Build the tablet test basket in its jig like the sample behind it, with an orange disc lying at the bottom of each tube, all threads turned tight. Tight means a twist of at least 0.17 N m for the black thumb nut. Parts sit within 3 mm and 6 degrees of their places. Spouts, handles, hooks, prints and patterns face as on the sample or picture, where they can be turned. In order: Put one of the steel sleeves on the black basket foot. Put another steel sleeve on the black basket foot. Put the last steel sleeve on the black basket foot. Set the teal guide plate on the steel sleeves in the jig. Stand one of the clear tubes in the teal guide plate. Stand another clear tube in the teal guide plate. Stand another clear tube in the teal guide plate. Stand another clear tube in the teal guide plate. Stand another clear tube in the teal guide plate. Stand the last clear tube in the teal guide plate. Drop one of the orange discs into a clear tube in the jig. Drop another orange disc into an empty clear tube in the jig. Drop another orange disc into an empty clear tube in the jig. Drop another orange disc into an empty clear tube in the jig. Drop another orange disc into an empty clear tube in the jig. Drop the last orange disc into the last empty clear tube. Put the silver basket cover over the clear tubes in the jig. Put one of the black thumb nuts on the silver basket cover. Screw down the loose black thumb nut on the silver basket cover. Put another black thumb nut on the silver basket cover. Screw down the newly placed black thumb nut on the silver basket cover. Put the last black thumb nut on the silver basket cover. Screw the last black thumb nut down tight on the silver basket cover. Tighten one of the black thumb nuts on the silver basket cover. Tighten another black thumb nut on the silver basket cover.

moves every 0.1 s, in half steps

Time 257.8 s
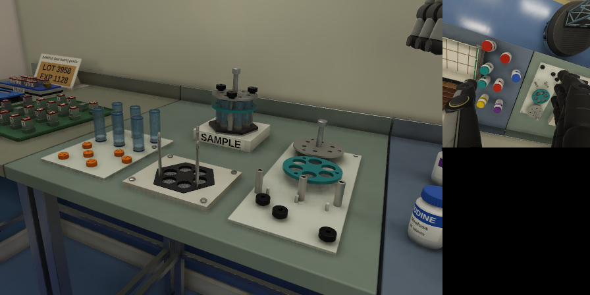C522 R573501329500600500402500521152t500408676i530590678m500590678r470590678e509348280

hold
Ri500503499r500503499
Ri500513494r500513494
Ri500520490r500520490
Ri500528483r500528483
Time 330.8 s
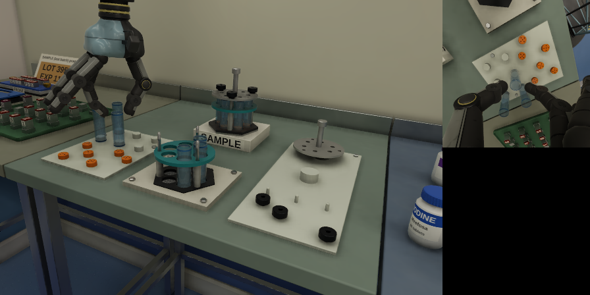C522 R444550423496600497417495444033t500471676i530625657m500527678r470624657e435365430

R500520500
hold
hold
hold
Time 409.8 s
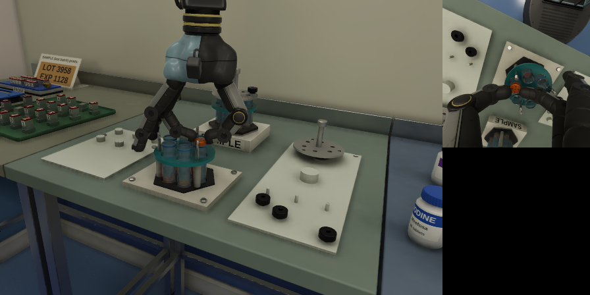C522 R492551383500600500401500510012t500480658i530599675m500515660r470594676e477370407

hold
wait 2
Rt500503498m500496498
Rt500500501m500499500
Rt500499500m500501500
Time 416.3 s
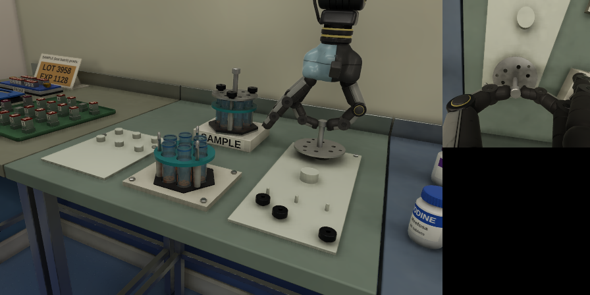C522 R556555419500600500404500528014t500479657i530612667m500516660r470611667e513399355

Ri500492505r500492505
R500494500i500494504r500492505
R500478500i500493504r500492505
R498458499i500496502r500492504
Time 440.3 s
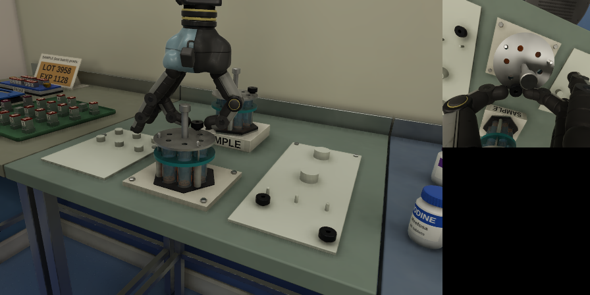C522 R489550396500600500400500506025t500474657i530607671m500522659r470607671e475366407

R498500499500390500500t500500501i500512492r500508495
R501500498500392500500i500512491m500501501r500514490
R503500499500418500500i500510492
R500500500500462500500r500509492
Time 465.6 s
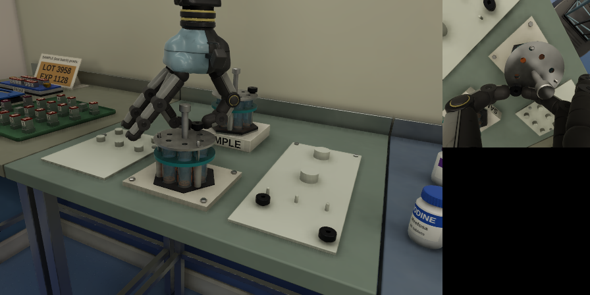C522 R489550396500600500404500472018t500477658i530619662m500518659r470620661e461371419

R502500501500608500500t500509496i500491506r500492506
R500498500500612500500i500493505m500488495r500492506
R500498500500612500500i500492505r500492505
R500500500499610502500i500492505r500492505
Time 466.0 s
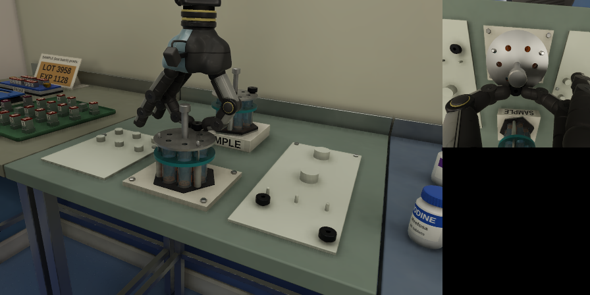C522 R490550397501600500414501552017t500477658i530609669m500518659r470610668e476366406

R497500501501610503500i500493504r500492505
R498498499502610501500i500494503r500492505
R498498499500608500500i500495503r500492504
R497500501500574500500i500495502
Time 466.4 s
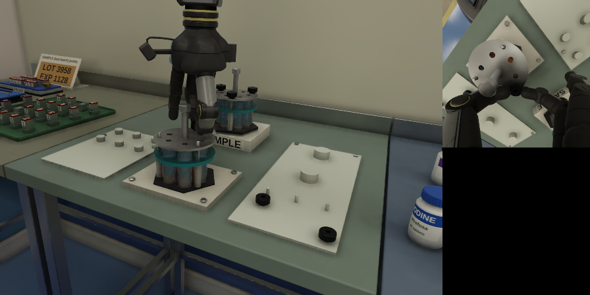C522 R490550396500600500480500598017t500477658i530601674m500518659r470600674e484365399

hold
R497500501500504500500i500497501r500497501
R497500503i500497501
Rt500507496m500490495
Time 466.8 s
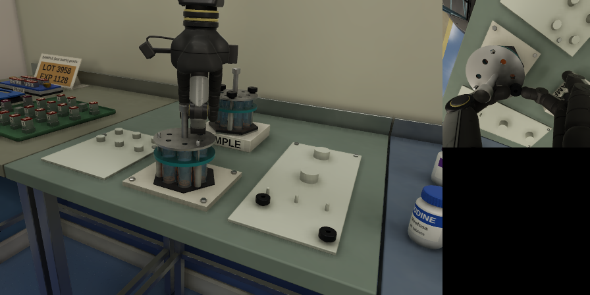C522 R490550396500600500495500600017t500477658i530597675m500518659r470596676e485365397

R497500501501494498500t500503498i500499500m500496498r500501500
R497500501501492498500t500499500i500502499m500499500
R497500503500492500500m500501500
R497500503500488500500
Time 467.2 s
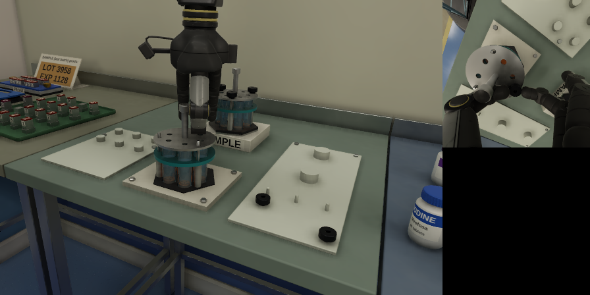C522 R490550396500600500492500600020t500476658i530596675m500519660r470597676e485365398

R497500501500456500500t500500499m500501500
R497500501500414500500t500498500m500502500
R499500502500392500500m500503500
R499500502500388500500t500498500
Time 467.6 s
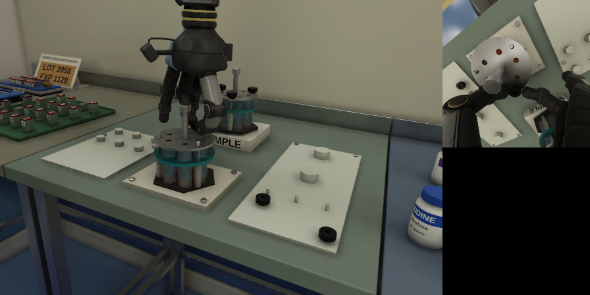C522 R490550397500600500443500582024t500474658i530597675m500521660r470597676e483365400

R500500500500388500500t500498500m500501500e452506547
R498500499500388500500t500499500i500508496m500501500r500508496e436512560
R496500498500388500500t500501500i500517490r500517490
R499500497501390498500i500520488r500516490
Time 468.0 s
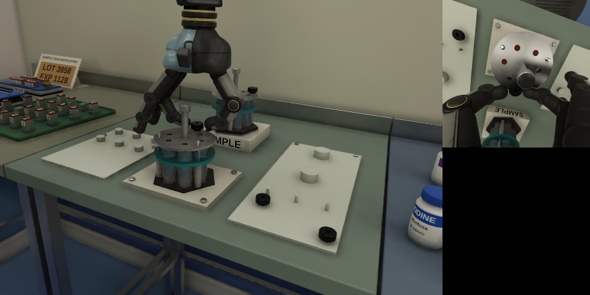C522 R489550397500600500402500522027t500473658i530601673m500523660r470601674e471368411

R501498498501394498500i500517488r500516489
R500498500500398500500i500511492r500513490
R500500500500426500500i500507494r500510492
R502500501501466498500
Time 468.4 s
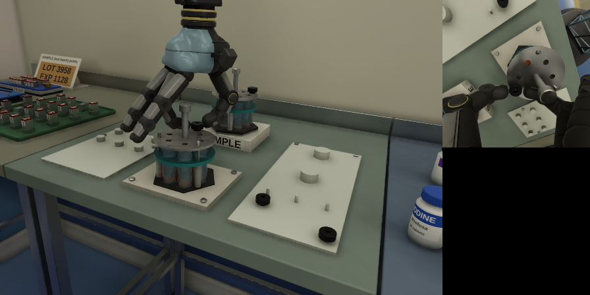C522 R489550396499600500417500444026t500474658i530623658m500523660r470621660e454374423

hold
Ri500503497r500502499
Ri500503497
R501500498500502500500t500504500m500496500
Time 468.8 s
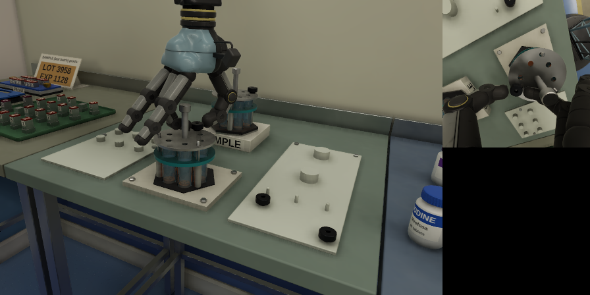C522 R489550396500600500419500441026t500474658i530621660m500523660r470625657e453374424

R501500498500504500500t500505500m500495500
R500500500500506500500m500495500
R500500500500506500500t500499500m500499499
R500500500500530500500t500502499i500502498m500494497r500497502
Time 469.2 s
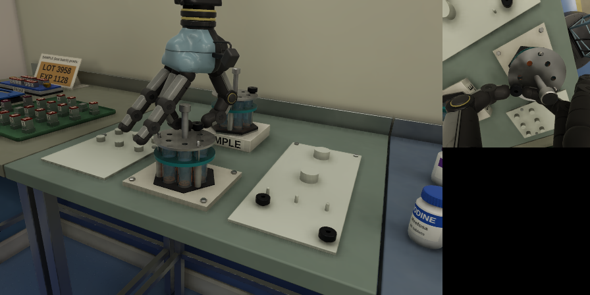C522 R489550396500600500417500444020t500477658i530621661m500521661r470625657e454374423

R500502500500568500500t500505497i500498501m500489494r500493506e553478466
R500500500500596500500t500508496i500494504m500487494r500493506e573470450
R501500503500608500500i500493505r500492506
R501500503500610500500t500508497i500496503m500488495r500492506e585474432
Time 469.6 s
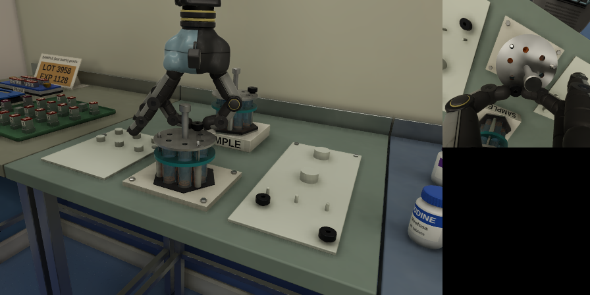C522 R490550396501600500401501514017t500477657i530609670m500518659r470616664e467369414

R501498503501610503500i500499501r500492506e575482436
R500498500501612503500i500501499r500492505e563486442
R499500502500612500500i500501499r500492505
R499500502500610500500t500508496r500492505
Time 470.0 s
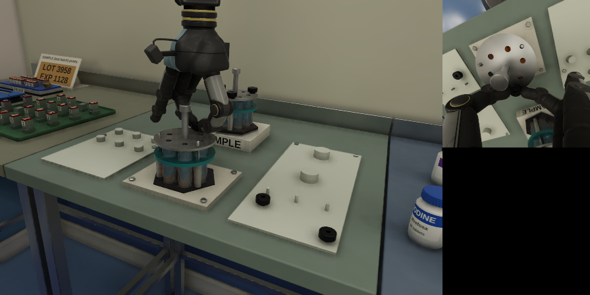C522 R490550396501600500436500577017t500478657i530606672m500518659r470607670e479366404

R500500500500610500500i500502499r500492505
R500500500500590500500
R499500502502546501500
hold
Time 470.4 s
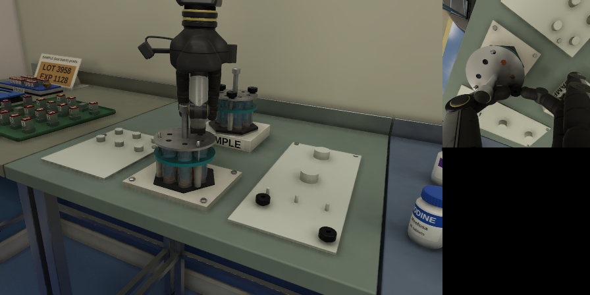C522 R490550396500600500494500600017t500478657i530606671m500518660r470599675e484365399

hold
R499500502500496500500t500506497m500490496
R499500502500494500500t500502499i500501500m500496499
R499500502500492500500t500499500m500499500
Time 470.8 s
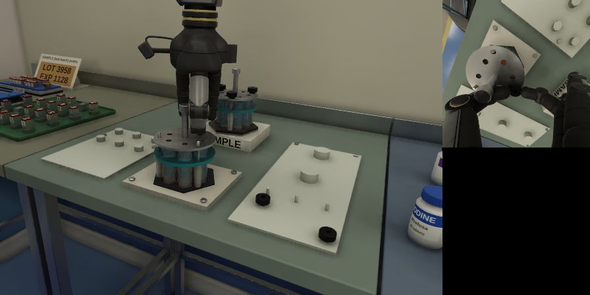C522 R490550396500600500492500600018t500477658i530606671m500518660r470599675e484365399

R499500502500484500500m500501500
R497500501500448500500i500500501
R497500501500410500500t500499500i500498501m500501500
R499500502500392500500t500498499i500499501m500503499
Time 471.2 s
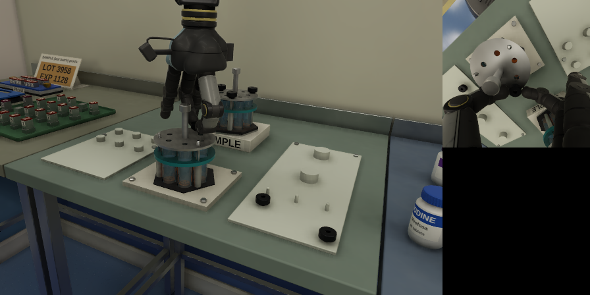C522 R490550396500600500448500586022t500475658i530605672m500520660r470599675e482365401

R500500500500388500500t500498499
R498500499500388500500t500498499i500503498
R498500499500388500500t500499500i500504498m500501500r500502499
R498500499500388500500t500501501i500511492m500501501r500513492
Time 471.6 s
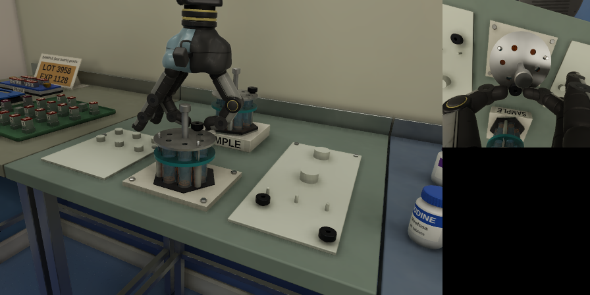C522 R489550397499600500402499518026t500473657i530606672m500522659r470600674e474367409

R499500497501390498500i500510493r500519488
R501500498501394498500i500514489r500518487
R500500500501400498500i500510492m500501500r500512491e415536558
R501500498498434499500i500509493r500508493
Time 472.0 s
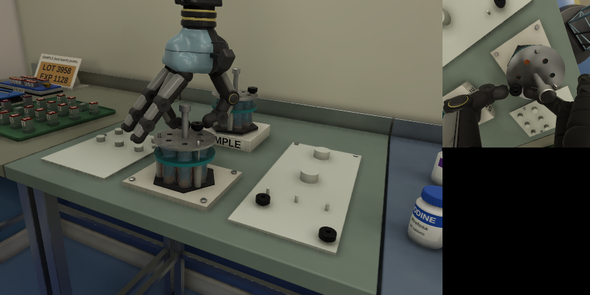C522 R489550396499600500413500450025t500474658i530619662m500523660r470619662e456373422

R503500499498474499500
Rr500502498
Ri500502498r500505496
Rt500501500i500502498m500499500r500504496
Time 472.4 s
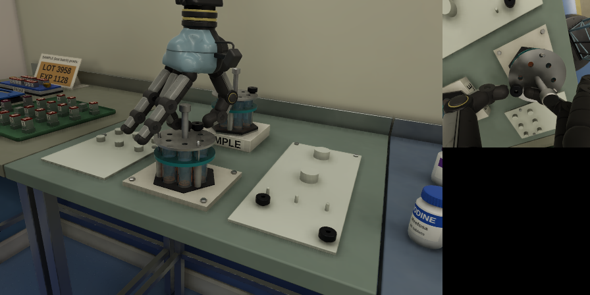C522 R489550396500600500420500441026t500474658i530623659m500524660r470623659e453374424

R498500499501504498500t500505500m500495500
hold
R500500500500506500500m500495500
R500500500500508500500t500500499m500499499e506498496
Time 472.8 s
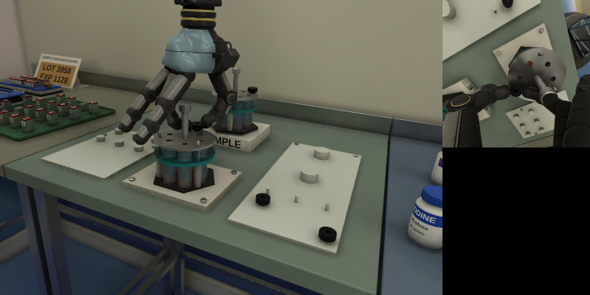C522 R489550396500600500418500443020t500477658i530622659m500520661r470624657e453374424

R500500500500538500500t500502498i500501499m500494497r500497503e523490486
R499500502500576500500t500505497i500497503m500489494r500493506
R499500502500600500500t500508496i500493506m500487493r500493506
R502500501502608501500i500491507m500488494r500492506
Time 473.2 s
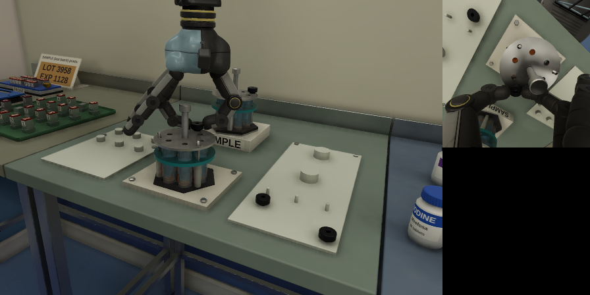C522 R489550396500600500400500498018t500478657i530617663m500519659r470618662e463370417

R502498501502610501500t500508496i500491506m500488494r500492506
R499498502500610500500t500508497i500493505r500492506
R499500502499610502500i500494504m500487494r500492505
R499500502499610502500i500492505r500492505
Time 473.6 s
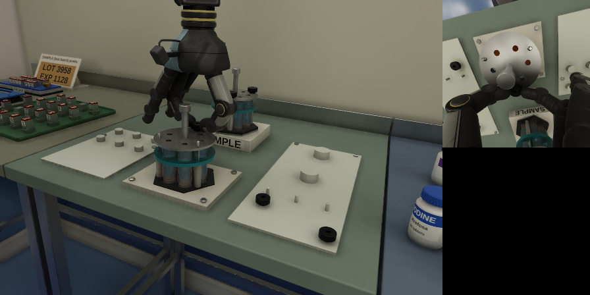C522 R490550396500600500431500573017t500478657i530608670m500518659r470608669e478366405

R500498500502610501500i500495503r500492505
R500500500500610500500i500496502r500492505
R499500502500582500500i500497501r500492504
R499500502500536500500
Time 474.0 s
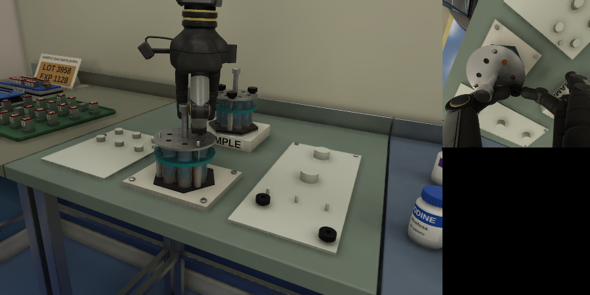C522 R490550396500600500493500600017t500478657i530602673m500518659r470599675e484365399

Ri500496502m500488494
R499500502502498501500i500495502r500497501
hold
Ri500496502
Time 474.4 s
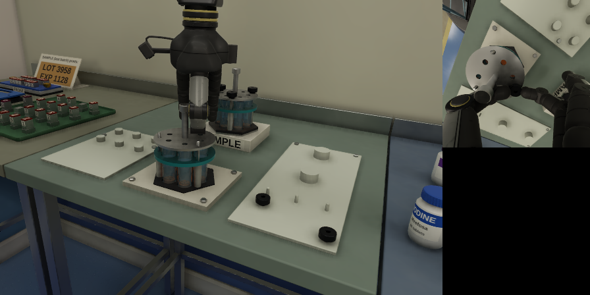C522 R490550396500600500493500600017t500478657i530597675m500518659r470595676e485365398

hold
Rt500504499i500499500m500494498
R499500502500496500500t500499500i500501499m500499500
R499500502500494500500m500501500
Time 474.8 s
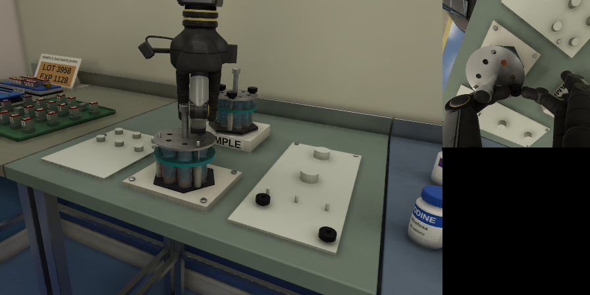C522 R490550396500600500492500600019t500476658i530596675m500519660r470595676e485365398

R499500502500492500500
R500500500500470500500t500500499m500501499
R500500500500436500500t500499500m500502500
R497500501500412500500t500498500m500503500
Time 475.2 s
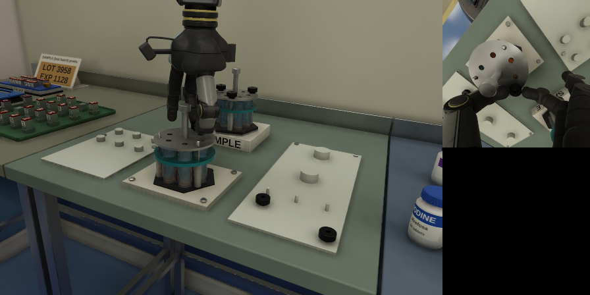C522 R490550396500600500468500595022t500475658i530597675m500520660r470595676e484365399

R497500501500406500500t500497500
R498500499500406500500e460506539
R500500500500406500500e449508548
R498500499501406498500t500501500i500511495m500501500r500511494e443512552
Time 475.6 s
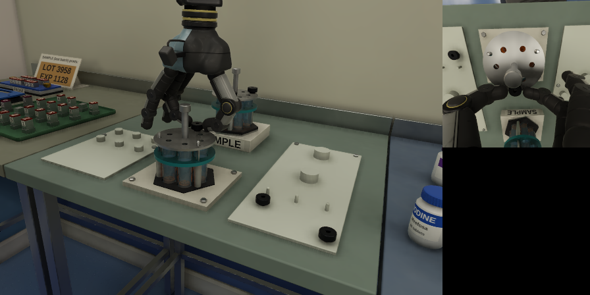C522 R489550397499600500410499543026t500473658i530597675m500523660r470595676e477366406

R499500497501406498500i500516491r500520489e435516557
R499500497500406500500i500516490r500520488
R500500500500406500500i500515489r500517488e421528560
R502500501501432498500i500512491r500511491
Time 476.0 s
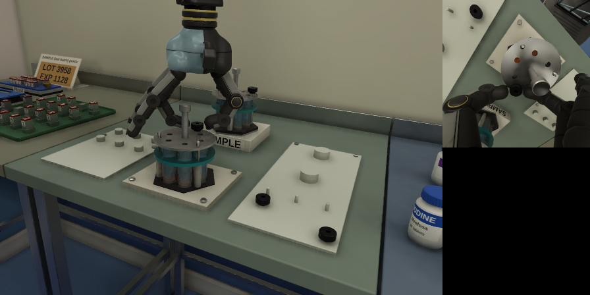C522 R489550396499600501402499482026t500474658i530615665m500523660r470616664e463370418

R500500500499470497500i500509493r500508494
Ri500505496
R501500498500500500500r500502498
Ri500502499
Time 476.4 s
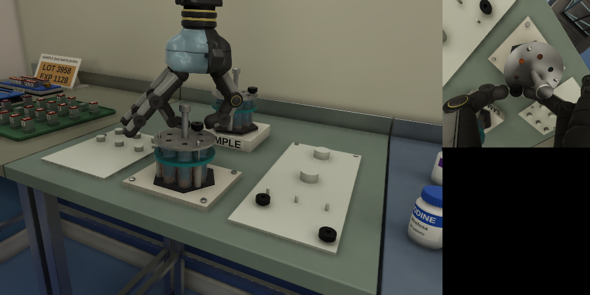C522 R489550396500600500405500468026t500474658i530624658m500523660r470623658e458372421

Rr500501499
Rr500503497
Rt500502500m500498500
R500500500500502500500t500505500m500495500
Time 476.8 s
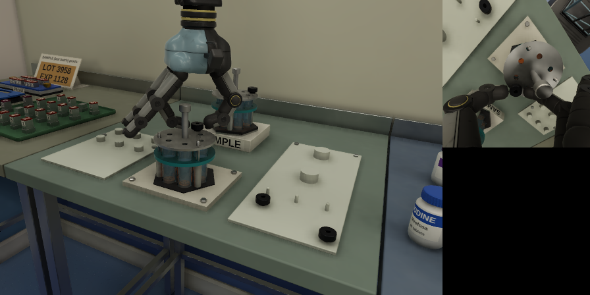C522 R489550396500600500405500469024t500475658i530623659m500522660r470621660e458372421

R500500500500504500500
R500500500500506500500t500499500m500495500
R500500500500516500500t500500499m500498499
R500500500500550500500t500504498i500499501m500493496r500501499
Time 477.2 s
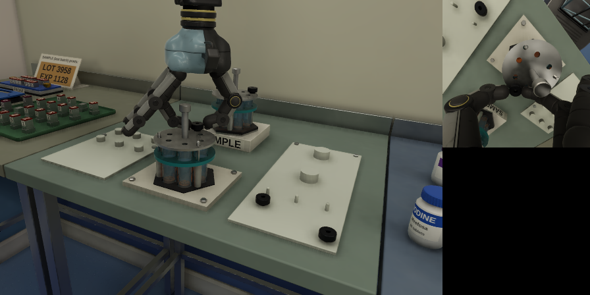C522 R489550396500600500402500479020t500475658i530623659m500519660r470620661e460371420

R502500501500584500500t500508497i500495504m500489494r500497502
R502500501500602500500t500508496i500491507m500488494r500494505
R502500501500604500500t500508496i500491507m500488494r500493505
R500498500500604500500t500508497i500492506r500495503
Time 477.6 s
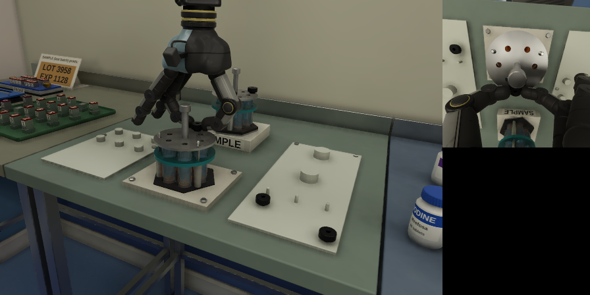C522 R490550397501600500410500543017t500478657i530615665m500518659r470613667e474367409

R500498500499592502500i500492505r500496503
R498500499499554502500i500493505r500494504
R498500499502518501500i500494504r500494504
Ri500495503r500498501
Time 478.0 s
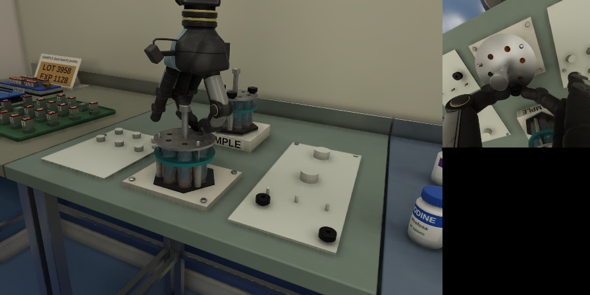C522 R490550396500600500437500578017t500478657i530606672m500518659r470605672e480365403

Ri500499500r500499501
Rt500505497i500501499m500491496
Rt500502499i500502499m500497499
Rt500499500m500500499
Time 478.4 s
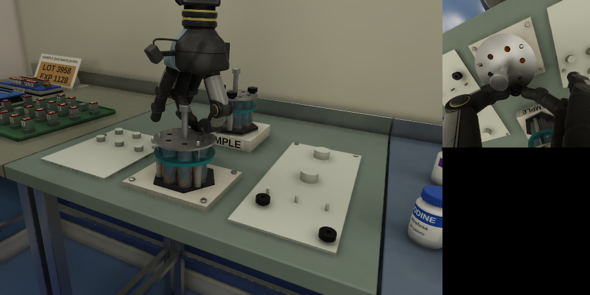C522 R490550396500600500437500577018t500477657i530606671m500518660r470606672e480365402

Rm500501500
Rt500499500
Rm500501500
Rt500497500m500503500
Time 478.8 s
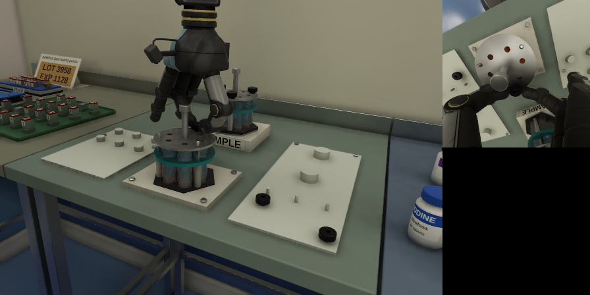C522 R490550396500600500437500577021t500475657i530606672m500520660r470605672e480365402

Rt500494501i500507495m500507500r500506496
Rt500494501i500512492m500506500
Rt500497500i500515489r500513490
Rt500500499i500511491r500509493
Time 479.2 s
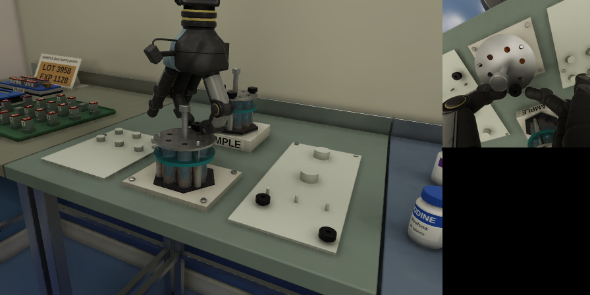C522 R490550396500600501436500577032t500471658i530619662m500526660r470613667e480366403

Rt500501500i500507494r500507494
R500494500i500504496r500506495
R500478500r500506495
R500456500
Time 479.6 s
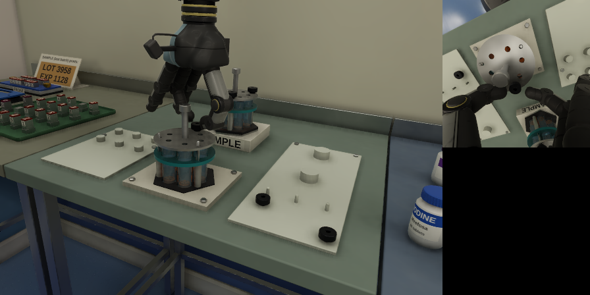C522 R490548396500600501436500577032t500471658i530620661m500526660r470614666e480364402

R501428498i500505496
R505410493500498500500r500505496
R519410480499490502500i500505496r500505496
R533426462499480502500i500502498r500505496
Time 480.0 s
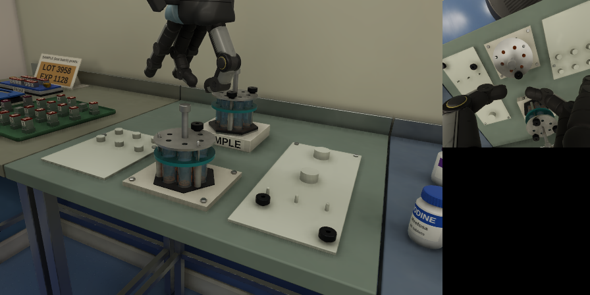C522 R492529394500600500433500574032t500471658i530625657m500526660r470618663e482346393

R553462442499472502500r500505496
R564496431499466502500r500505496
R567520428500462500500i500502498r500505496
R567528428500462500500
